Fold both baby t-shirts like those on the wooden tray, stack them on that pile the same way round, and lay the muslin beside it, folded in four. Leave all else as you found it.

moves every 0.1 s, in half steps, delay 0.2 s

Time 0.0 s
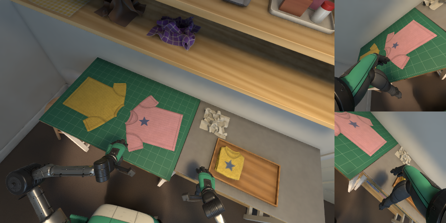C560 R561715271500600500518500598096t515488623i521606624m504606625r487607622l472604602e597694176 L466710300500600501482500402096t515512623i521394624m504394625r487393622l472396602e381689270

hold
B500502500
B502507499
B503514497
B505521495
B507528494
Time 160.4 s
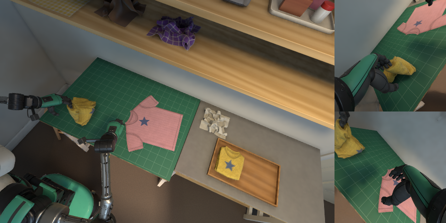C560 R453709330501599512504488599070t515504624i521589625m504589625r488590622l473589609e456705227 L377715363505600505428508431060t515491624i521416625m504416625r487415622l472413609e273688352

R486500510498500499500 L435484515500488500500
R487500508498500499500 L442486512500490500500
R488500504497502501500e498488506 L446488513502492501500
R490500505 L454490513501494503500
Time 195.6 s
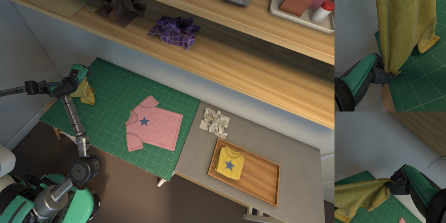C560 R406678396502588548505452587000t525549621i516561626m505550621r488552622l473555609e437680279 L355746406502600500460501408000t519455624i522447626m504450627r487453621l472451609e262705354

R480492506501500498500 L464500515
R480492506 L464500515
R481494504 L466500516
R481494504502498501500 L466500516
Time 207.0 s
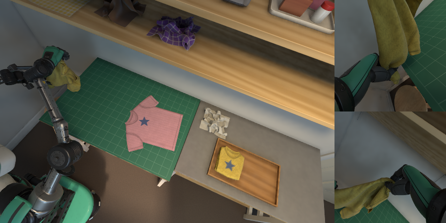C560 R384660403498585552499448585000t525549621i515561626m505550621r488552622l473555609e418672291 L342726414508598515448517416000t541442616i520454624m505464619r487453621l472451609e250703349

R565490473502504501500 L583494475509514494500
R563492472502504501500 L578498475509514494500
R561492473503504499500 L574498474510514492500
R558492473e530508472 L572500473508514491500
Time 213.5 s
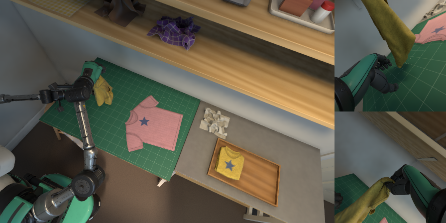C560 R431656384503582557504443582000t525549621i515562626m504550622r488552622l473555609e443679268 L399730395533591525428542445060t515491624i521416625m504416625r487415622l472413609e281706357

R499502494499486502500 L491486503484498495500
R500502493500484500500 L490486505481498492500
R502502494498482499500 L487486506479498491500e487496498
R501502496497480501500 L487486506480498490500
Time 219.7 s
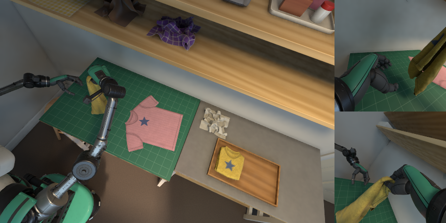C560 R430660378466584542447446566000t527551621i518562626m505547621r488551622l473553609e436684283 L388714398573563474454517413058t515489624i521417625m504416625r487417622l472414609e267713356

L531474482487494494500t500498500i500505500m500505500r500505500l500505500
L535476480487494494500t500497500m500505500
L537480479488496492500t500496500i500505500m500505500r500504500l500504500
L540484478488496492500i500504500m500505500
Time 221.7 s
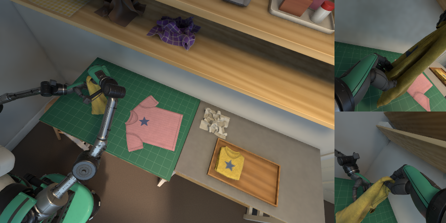C560 R430660378466584542447446565000t527551621i518562626m505547621r488551622l473553609e436684283 L416707384582547467461503408036t515479624i521428626m504428625r487427622l472425609e288710358

hold
hold
hold
hold
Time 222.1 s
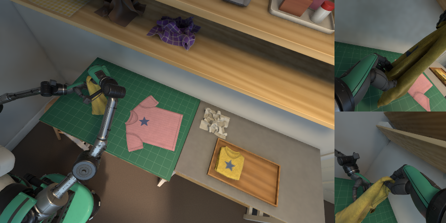C560 R430660378466584542447446565000t527551621i518562626m505547621r488551622l473553609e436684283 L416707384582547467461503408036t515479624i521428626m504428625r487427622l472425609e288710358

hold
hold
hold
hold
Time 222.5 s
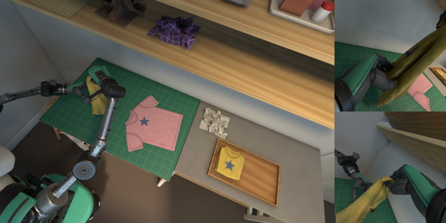C560 R430660378466584542447446565000t527551621i518562626m505547621r488551622l473553609e436684283 L416707384582547467461503408036t515479624i521428626m504428625r487427622l472425609e288710358

hold
hold
hold
hold
hold
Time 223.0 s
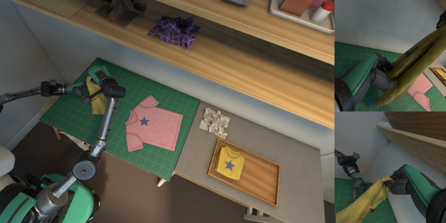C560 R430660378466584542447446565000t527551621i518562626m505547621r488551622l473553609e436684283 L416707384582547467461503408036t515479624i521428626m504428625r487427622l472425609e288710358

L500500500t500498500i500503499m500501500r500503500l500502500
L503502499t501495499i500504499r500507500l500507500
L504502498t501484497i500509498m500504499
L506502499501498498500t502475493i500513497m500506498
Lt502475492i499514497m500507498r500503500l500503500
L503500499i499511498m500507499r500504500l500504500
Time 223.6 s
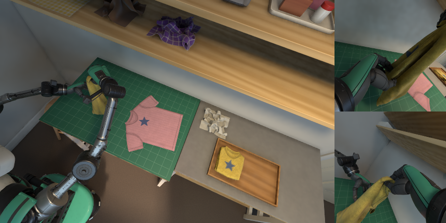C560 R430660378466584542447446565000t527551621i518562626m505547621r488551622l473553609e436684283 L417708384582547467461503408027t515473623i521432625m504429625r487432622l472430609e288710358

L501500498t501491497i500507498m500506499r500505500l500505500
L501500498t501491497i500509498m500505500r500505500l500505500
Li500510497m500504500r500504500l500504500
Lt501490496i499511497m500504500r500504500l500504500
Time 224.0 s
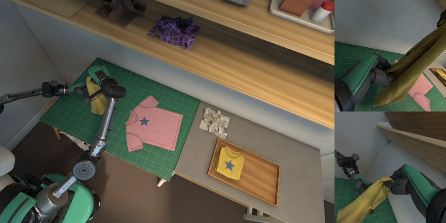C560 R430660378466584542447446565000t527551621i518562626m505547621r488551622l473553609e436684283 L418708384582546467461504408000t516454619i520441624m504438623r487437622l472435609e289710358

Lt501488495i499512496m500505499r500504500l500504500
Li499513496
Lt502487494i500514495m500504499r500503500l500502500
Lm500504499l500502500
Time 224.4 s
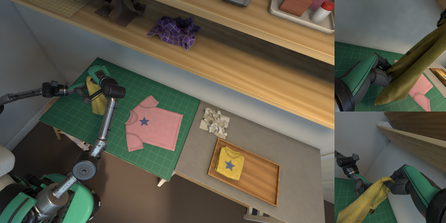C560 R430660378466584542447446565000t527551621i518562626m505547621r488551622l473553609e436684283 L418708384582546467461504408000t516454619i520441625m504441623r487442622l472440609e289710358

Lt502486494i500515495m500505499
Lr500501500
Lt501485493r500501500l500501500
Lt501484493i499516494m501505498r500502500l500502500
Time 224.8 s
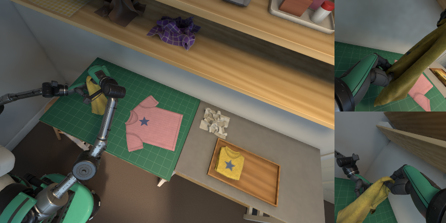C560 R430660378466584542447446565000t527551621i518562626m505547621r488551622l473553609e436684283 L418708384582546467461504408000t517454620i521442625m504443624r487445622l472443609e289710358

hold
hold
Lt501483492m500506497r500501500l500501500
Li497517493
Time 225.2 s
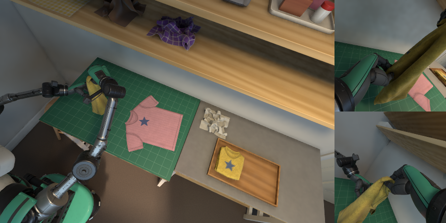C560 R430660378466584542447446565000t527551621i518562626m505547621r488551622l473553609e436684283 L418708384582546467461504408000t517454621i523442626m504443624r487447622l472445609e289710358

hold
Lm500506498
hold
hold
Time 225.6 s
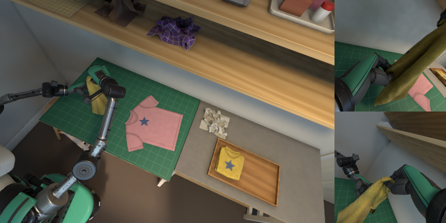C560 R430660378466584542447446565000t527551621i518562626m505547621r488551622l473553609e436684283 L418708384582546467461504408000t516454620i520441626m504443624r487448622l472446609e289710358

Lr500501500l500501500
hold
L497498501502500501500
R499498502500502500500 L487492506503500502500
R498498506500506500500 L474486511507502504500
R499498509502508501500 L466480516511502505500
R499500509502508501500 L463478517513502506500e474482500
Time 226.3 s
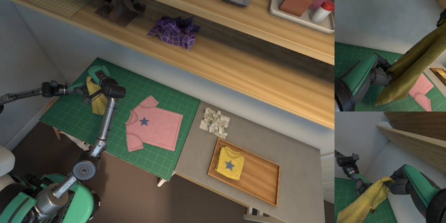C560 R430660378466584542447446566000t527551621i518562626m505547621r488551622l473553609e436684283 L417708384582547468461505408000t515454621i520441626m503444625r487448622l472447609e288710358

R499500509502510501500 L461474520515502507500
R501498510502510501500e508500488 L459472523513502509500
R500498512502512501500 L458466525516502508500
R500498512503512502500 L456464524520502510500
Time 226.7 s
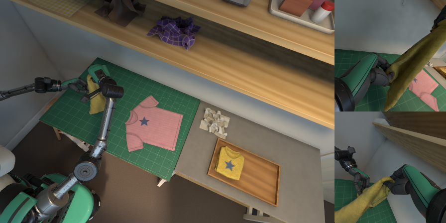C560 R430660380468584545452445568000t527551621i518562626m505547621r488551622l473553609e438685283 L409704388579554471460511409000t515454621i520441626m503444625r487448622l472447609e282707358

R500500514503512502500 L456460527521502511500
R502500516502512501500 L458454528521502511500
R500498514502514501500 L459452530523500512500
R498498513503514502500 L460446532523500512500
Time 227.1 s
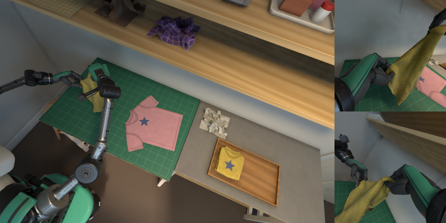C560 R430660383471583549458444571000t527551621i518562626m505547621r488551622l473553609e439686281 L400697394575562478457520412000t515454621i520441626m503444625r487448622l472447609e278703357

R498498513504514501500 L463442531525500514500e497464491
R500498514503514499500 L466442530526498515500
R500498514502514501500 L472442529527496513500
R500498514503512502500 L475444527527496513500
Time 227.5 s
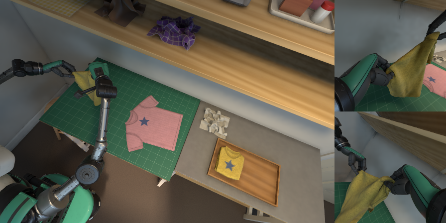C560 R430660387476582553466442574000t527551621i518562626m505547621r488551622l473553609e441686279 L391686401569572489455530416000t515454621i520441626m503444625r487448622l472447609e277697356

R500500514503512502500 L482446524526496512500
R500500514503512499500 L487448520525496509500
R500498512503512499500 L491454518525496509500
R498498511503512499500 L492456516525496509500
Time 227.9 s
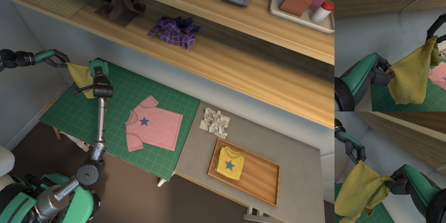C560 R431660390480580556474441576000t527551621i518563626m505547621r488551622l473553609e441686279 L386675408561579505453541422000t515454620i520441626m503444624r487448622l472447609e279691354

R501498510502510501500 L494462513522494507500
R499498509502508501500 L496466509520494506500
R499500509502508501500 L498470511518494505500
R498500506502506501500 L500474507516496505500
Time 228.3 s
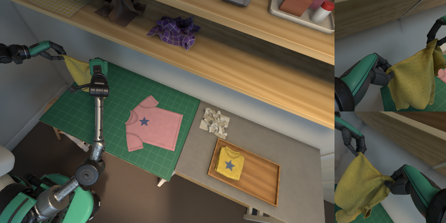C560 R431660393485580559480439577000t527551621i518563626m505547621r488551622l473553609e441686279 L384666412556580521452551429000t516453620i520441626m503444624r487448622l472447609e282686352

R501498503500504500500 L501484503
hold
L498498499501500498500
hold
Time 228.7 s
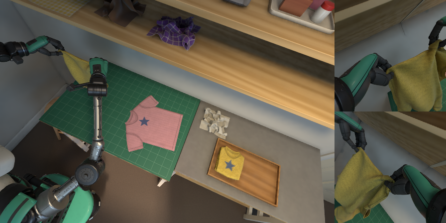C560 R431660394487579560484439577000t527551621i518563626m505547621r488551622l473553609e441685279 L383661414552580530452557433000t516453620i520441626m503444624r487448622l472447609e284683351

L500500500
hold
hold
hold
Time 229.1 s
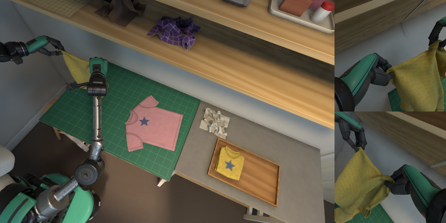C560 R431660394487579560484439577000t527551621i518563626m505547621r488551622l473553609e441685279 L383661415553579531453557433000t516453620i520441626m503444624r487448622l472447609e283684351

hold
hold
R500500500
hold
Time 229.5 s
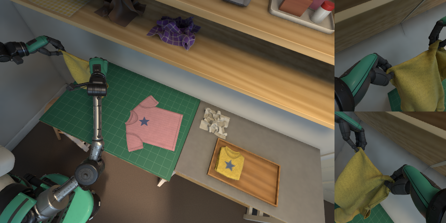C560 R431660394487579560484439577000t527551621i518563626m505547621r488551622l473553609e441685279 L384661415553579531453557433000t516453620i520441626m503444624r487448622l472447609e283684351

hold
hold
hold
hold
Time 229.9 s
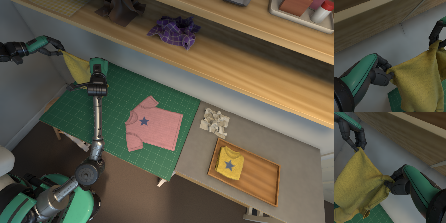C560 R431660394487579560484439577000t527551621i518563626m505547621r488551622l473553609e441685279 L384661415553579531453557433000t516453620i520441626m503444624r487448622l472447609e283684351

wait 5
R507500507504500501500 L506500506504500498500e503494499
R515502514509502501500 L514502516508500495500
R522504521512502503500 L520504525510498495500
R527504525514502504500 L525504531512498493500
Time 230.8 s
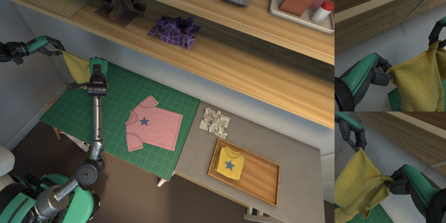C560 R431660395487578561484438577000t527551621i518563626m505547621r488551622l473553609e441686279 L384661415553579531453558434000t516453620i520441626m503444624r487448622l472447609e283683351

R530504527517502504500 L529502533514498493500
R533504531518502502500 L529504533515498491500
R533506533519504503500e497516515 L530506534517498489500
R532506535519504503500 L530504538517498489500
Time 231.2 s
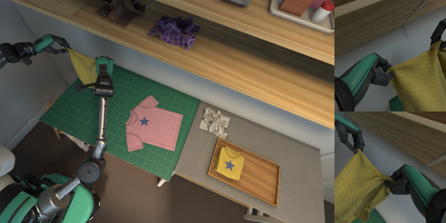C560 R437661400486572568486430571000t527551621i518563627m505547621r488551622l473553609e441689281 L389662422556574538456565438000t516453620i520441626m503444624r487448622l472447609e288685352

R534506532519504503500 L532504540517498489500
R533506531519502503500 L531504537517498489500
R531506530517502504500 L529504533515498491500
R528504527515502503500 L524502530515498491500
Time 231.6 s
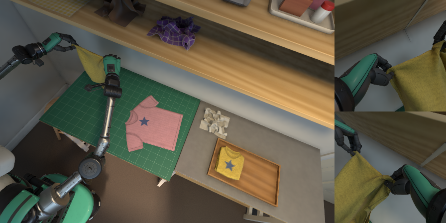C560 R444662408486562578489421561000t527551621i518563627m505547621r488551622l473553609e439693286 L396663430560565547462575446000t516453620i520441626m503444624r487448622l472447609e295688352

R524502522513502502500 L519500526513498492500
R518504516511502502500 L516504520509498494500
R503510502504500501500 L503510502504498498500
R490516486498498499500 L490518486499498502500
